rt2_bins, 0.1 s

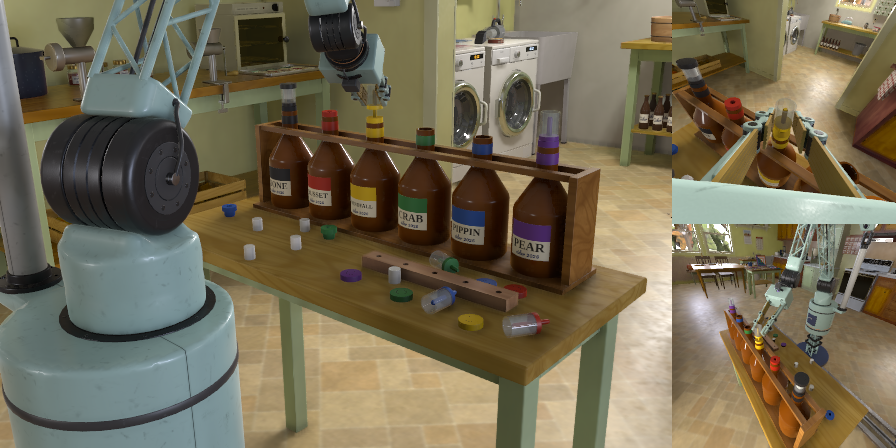R 881 329 337, 77 39 -51, 45 -89 0, 36. Camera -404 -779 586, 68 66 -32, 69 -73 -3

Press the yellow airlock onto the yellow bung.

0 127 128 123 128 128 128 217
